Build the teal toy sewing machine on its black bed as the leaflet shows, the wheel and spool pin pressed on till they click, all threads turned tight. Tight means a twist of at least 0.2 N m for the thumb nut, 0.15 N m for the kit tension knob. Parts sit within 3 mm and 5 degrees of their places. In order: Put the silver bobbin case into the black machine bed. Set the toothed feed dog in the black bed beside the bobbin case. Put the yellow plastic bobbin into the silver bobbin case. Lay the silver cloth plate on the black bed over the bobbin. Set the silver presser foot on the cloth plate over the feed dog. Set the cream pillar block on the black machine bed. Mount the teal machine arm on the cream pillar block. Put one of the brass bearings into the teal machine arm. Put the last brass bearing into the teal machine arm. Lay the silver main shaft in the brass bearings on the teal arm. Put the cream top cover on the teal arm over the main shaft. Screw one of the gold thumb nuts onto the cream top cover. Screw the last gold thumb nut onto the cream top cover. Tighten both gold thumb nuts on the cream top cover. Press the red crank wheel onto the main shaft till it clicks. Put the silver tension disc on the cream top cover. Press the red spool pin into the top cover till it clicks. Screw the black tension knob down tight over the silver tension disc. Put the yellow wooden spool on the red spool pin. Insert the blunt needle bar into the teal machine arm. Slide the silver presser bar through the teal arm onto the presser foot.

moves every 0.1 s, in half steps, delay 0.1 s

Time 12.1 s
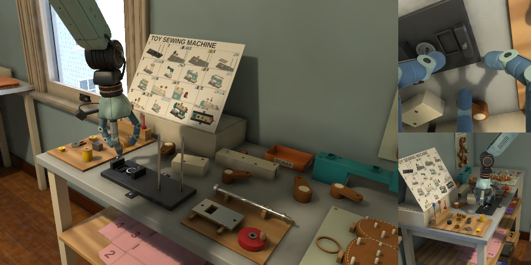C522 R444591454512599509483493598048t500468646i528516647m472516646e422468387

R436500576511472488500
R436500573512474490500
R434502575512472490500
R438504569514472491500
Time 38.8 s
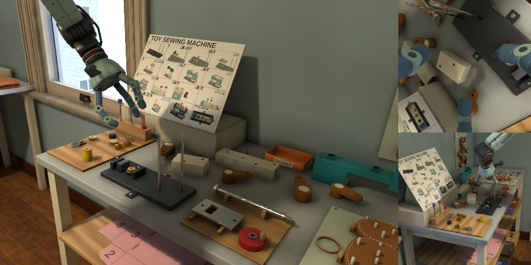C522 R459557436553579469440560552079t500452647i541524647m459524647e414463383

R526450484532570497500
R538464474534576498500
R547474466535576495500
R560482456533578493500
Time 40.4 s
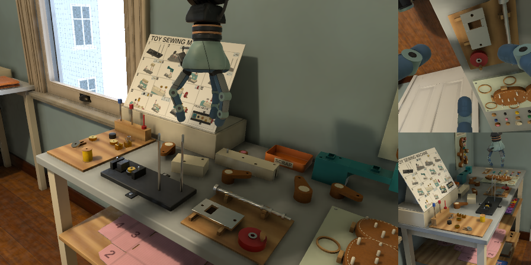C522 R508552400500599488600499492079t500452647i541524647m459524647e442458359

R528552477517586496500
R515572487516568497500
R506588495512548498500
R502600499504526499500
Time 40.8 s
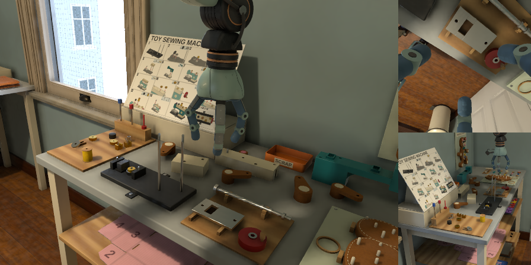C522 R512567397499600500582501443079t500452647i541524647m459524647e448461358

R500608500502508499500
R498606501
R497600500
R498582501
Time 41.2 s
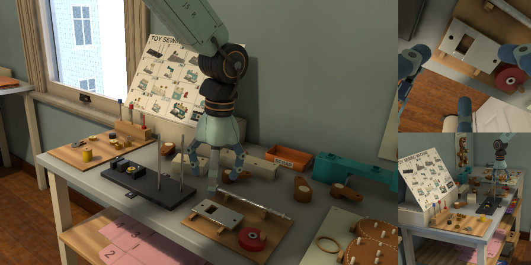C522 R512590397499600500580501440079t500452647i541524647m459524647e456470363

R500560500
R500530500
hold
hold
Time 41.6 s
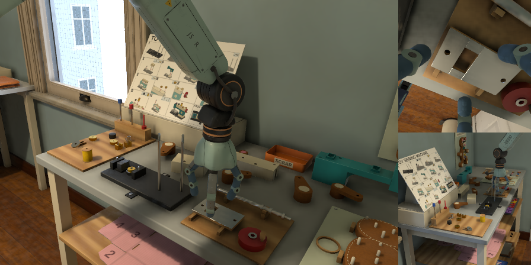C522 R512598397499600500580501440079t500452647i541524647m459524647e459474365

hold
R500514500
R502530499
R502532499
R500526500
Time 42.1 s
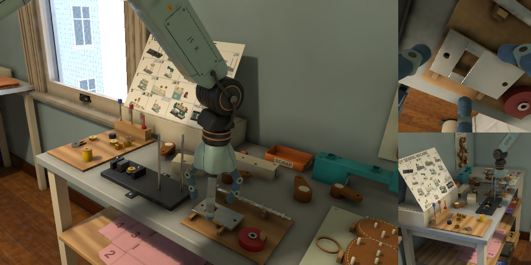C522 R512603396499600500580501440079t500452647i541524647m459524647e460477366

R500514500
hold
R500500500
hold
Rt500505500i496498500m504497500
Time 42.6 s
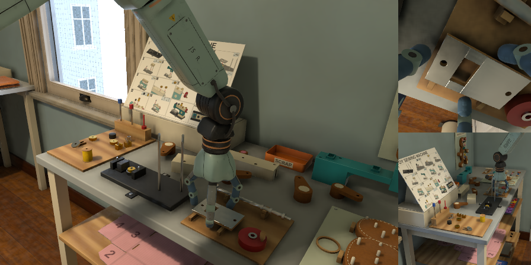C522 R512605397499600500580501440079t500452647i541524647m459524647e461478366

hold
Rt500505500i496498500m504497500
Rt500505500i495497500m505498500
Rt500505500m505498500
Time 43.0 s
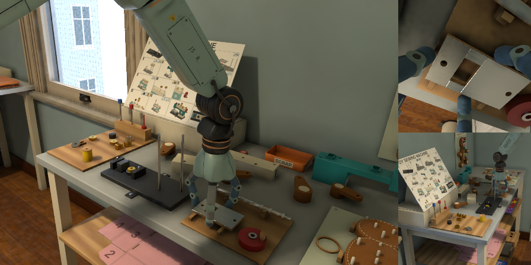C522 R512605397499600500580501440068t500458647i537521647m464521647e461478366

Rt500505500i495497500m505498500
Rt500502499i496498499m504498499
Rt500505499i491496498m508495498
Rt500507498i489494497m511494497
hold
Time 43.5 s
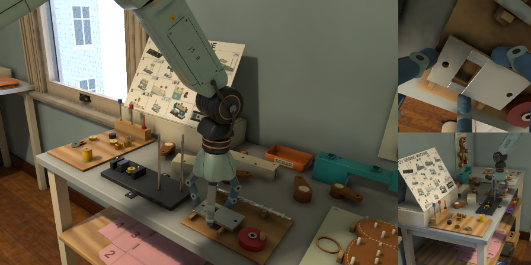C522 R512605397499600500580501440063t500462646i535519647m465519647e461478366

hold
R500492500i489496498
R500484500
R500476500
R500474500
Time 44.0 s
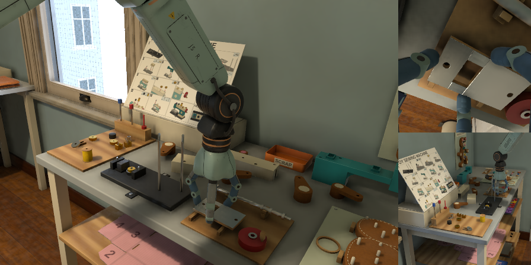C522 R512603397499600500580501440062t500462646i535519647m465519646e460477366

R500482500
hold
Rm511497497
hold
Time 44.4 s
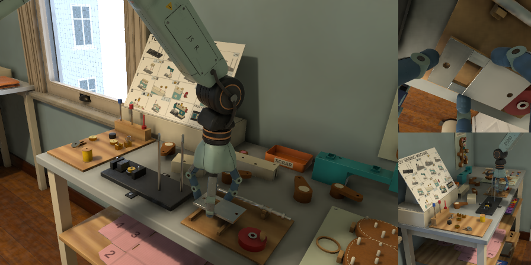C522 R512600397499600500580501440062t500462646i535519647m465519646e459475365

R500496500
R500476500
R500448500
R500420500i488497497m511496498
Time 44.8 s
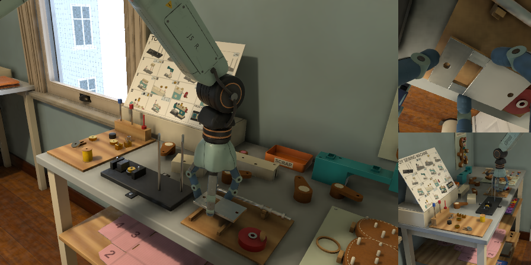C522 R512594397499600500580501440062t500462646i535520647m466519646e457472364

R500404500
R500394500
R498394501
R489394509498500501500
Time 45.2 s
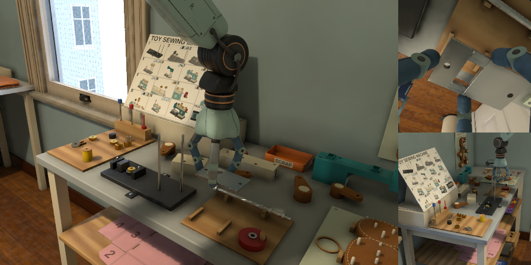C522 R512575397500600501580501441062t500463646i534520646m465519646e449462359

R475402520
R454428538
R431454554t500504499m512497497
R419480562497500500500
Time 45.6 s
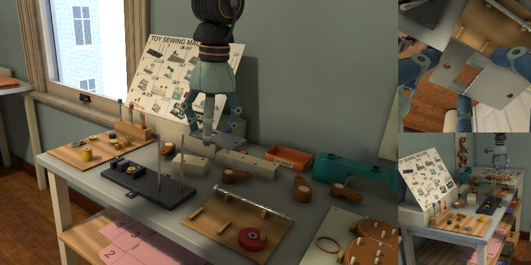C522 R504557403499600500580501441062t500463646i534520646m465519646e440455358

R416492564
R412498567
R414500565
R416500564501498502500
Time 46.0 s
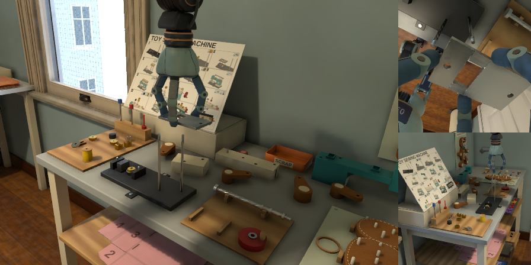C522 R483555419500600498580499441062t500463646i534520646m465520646e432453361

R416500564
R414500565500500500500
R414500565500500500500
R414508565
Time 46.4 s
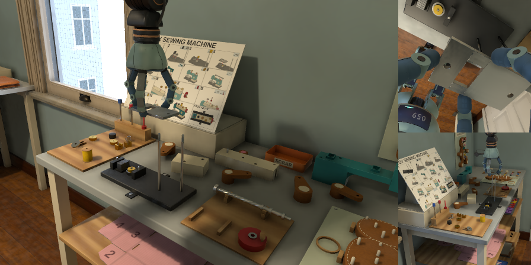C522 R467555431500600498581499441062t500463646i534520646m465520646e425454366

R422522559
R440554544502498499500
R463582528
R483600514
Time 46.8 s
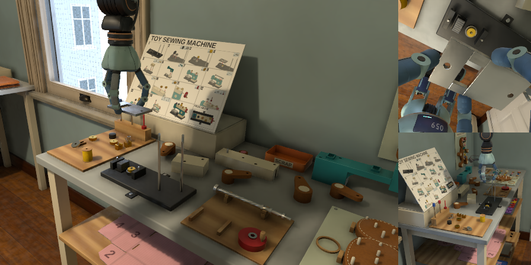C522 R452563442501600498581498442062t500463646i535520646m465520646e423458374

R495608504
R500604500t500503500m513498498
R500598497
R499582498i488497498m512498498
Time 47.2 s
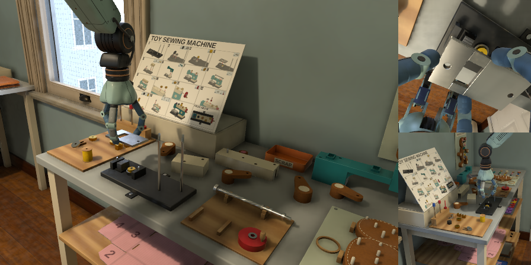C522 R450586443501600498581499442062t500463646i535520646m466520646e427468384

R500556500m512497497
R500530500
Rm513497497
Rm512497497
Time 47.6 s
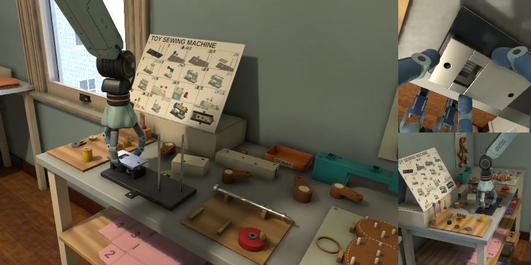C522 R450597443501600499581499442062t500463646i535521647m466520646e428472387

Rm512497498
hold
R500498497t500502499
R500498497503502500500i487497497
hold
Rm512497497
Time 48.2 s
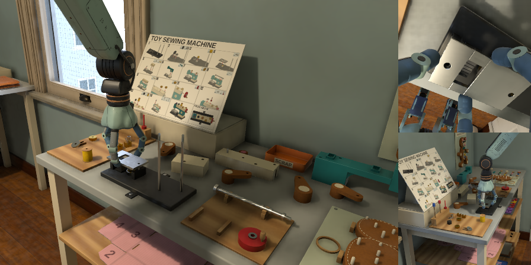C522 R450596443501600500581499441063t500463646i535521647m466521647e428471386

hold
hold
R498504501
R498508501
R498512501
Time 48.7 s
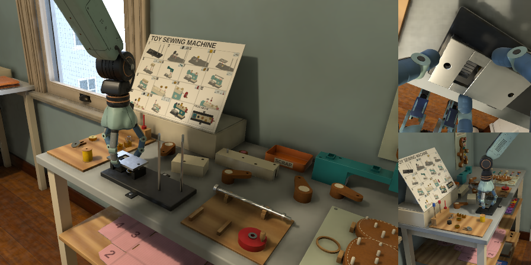C522 R450597443501600500581500441063t500463646i535521647m466521646e428471387

R500514500
R499510498
hold
hold
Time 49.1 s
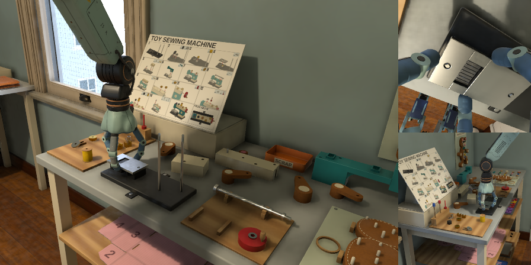C522 R450599443501600500581500441063t500463646i535521647m466520646e428472388

R500500500t500502500i491498498m509498498
Rt500501500i497499500m503499500
Rt500499500i501500500m499501500
Rt500497500i503502500m497502500
Rt500495500i504503500m496503500
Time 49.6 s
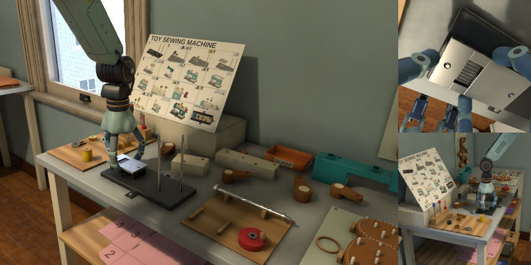C522 R450599443501600500581500441065t500462646i537521647m464521647e428473388

Rt500492500i506504500m494503500
Ri504502500m496502500
Ri502501500
R500498500t500498501m499500500
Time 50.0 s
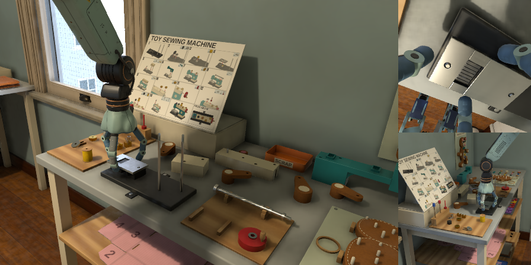C522 R450599443501600500581499441078t500454646i542524647m459524647e428473388

R500490500
R500484500
R500478500
R500478500
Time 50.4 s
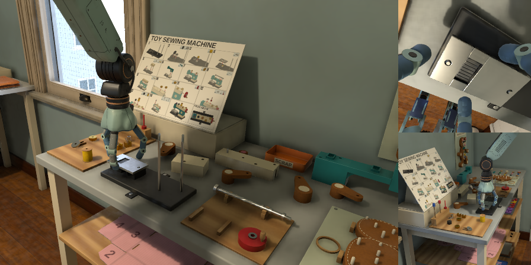C522 R450597443501600500581500441079t500453647i542524647m459524647e428471386

R500484500
hold
hold
hold
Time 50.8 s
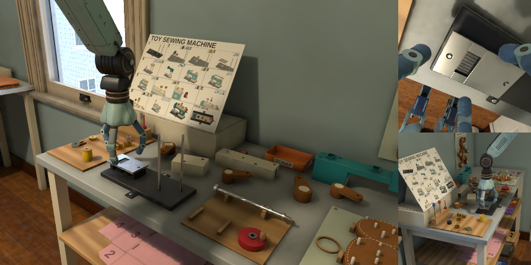C522 R450594443501600500581500441079t500453647i542524647m459524647e427470386

R500490500
R500480500
R500476500
R500480500
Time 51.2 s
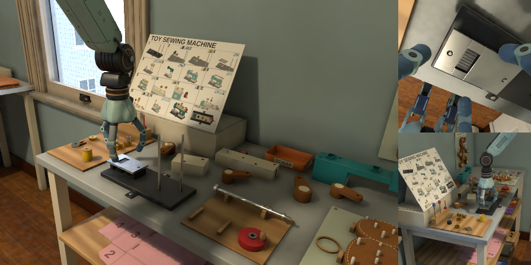C522 R450591443501600500581500441079t500453647i542524647m459524647e427468384

R500488500
hold
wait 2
B501499500
B504495500
